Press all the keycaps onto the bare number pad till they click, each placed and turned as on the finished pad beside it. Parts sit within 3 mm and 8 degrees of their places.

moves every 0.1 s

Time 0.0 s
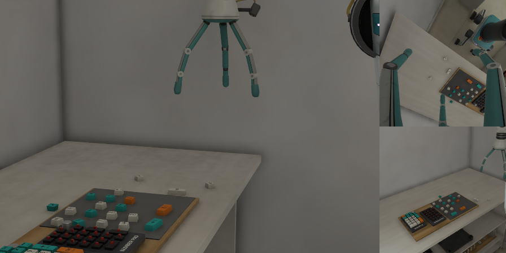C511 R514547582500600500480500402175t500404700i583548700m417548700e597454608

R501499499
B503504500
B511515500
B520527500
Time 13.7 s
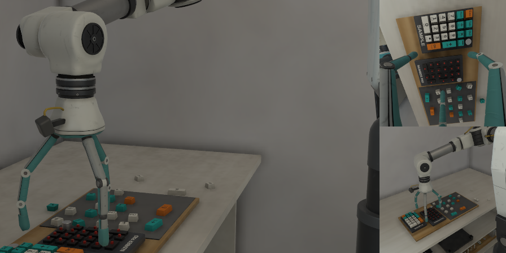C511 R456587481499600500439499579146t500421700i568540700m431540700e495488557

R544499562t500511500i491494500m509495500e537491560
R543500562t500511500i491494500m509494500e541489559
R543506562t500511500i491494500m509494500
R544512562t500511500i490494500m510494500
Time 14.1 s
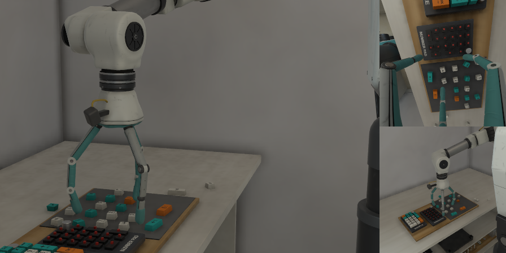C511 R469587501499600500438499579118t500435700i557533700m443533700e508485576

R544511562t500511500i490494500m510495500
R543507561t500511500i490494500m510495500
R538505553500499499500t500512500i490494500m510494500
R531506543t500512500i490494500m510494500
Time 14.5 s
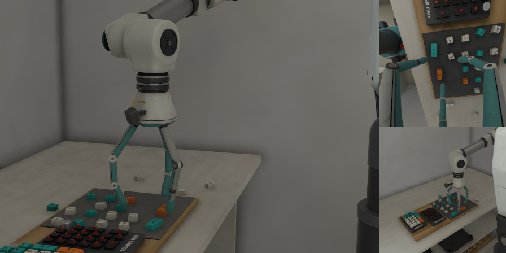C511 R483591521500600500438500579089t500450700i544525700m455526700e525484591

R520505526t500512500i490494500m510494500
R510503513t500512500i489494500m510494500
Rt500512500i489494500m510494500
Rt500513500i489494500m511494500
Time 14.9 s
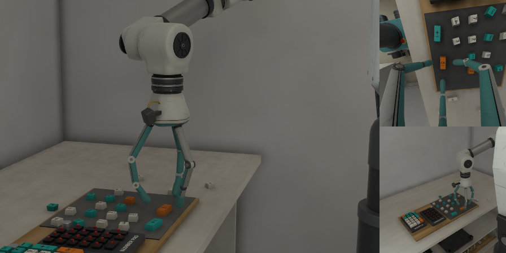C511 R487592528500600500438500578059t500466700i531518700m467519700e532484596

Rt500513500i489494500m511494500
Rt500511500i489494500m511494500
Rt500506500i495497500m505497500
Ri496497500m505497500
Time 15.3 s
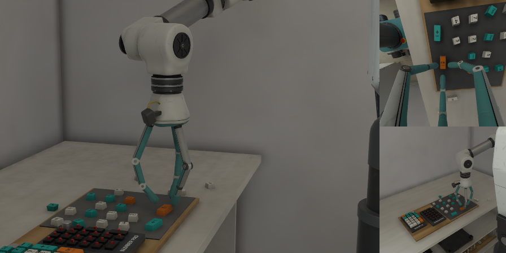C511 R487592528501600500438500578030t500480700i519511700m480512700e532484596

Rt500504499i496498499m504497499
Rt500508498i490495497m509494497
Rt500499500i499500500m501499500
Rt500497501m499501501
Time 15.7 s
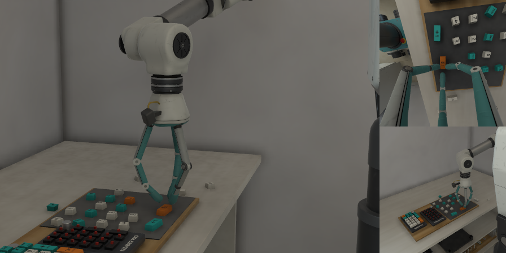C511 R487592528501600500438500578016t500485698i512507698m486507698e532484596

Rt500495501
hold
Ri501500500
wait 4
R501504499
R501509499500499501500
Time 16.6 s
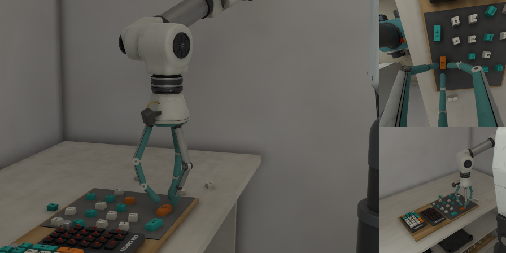C511 R487592528500600500438500578026t500481700i517510700m483510700e532484596

R501512499
R500511498
R500509498
R500507498
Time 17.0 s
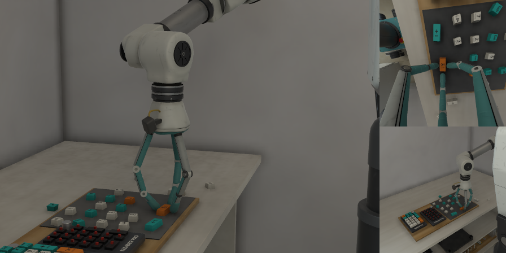C511 R487596528500600500437500578026t500481700i517510700m483510700e531486595

hold
hold
hold
R501500500
R501497500
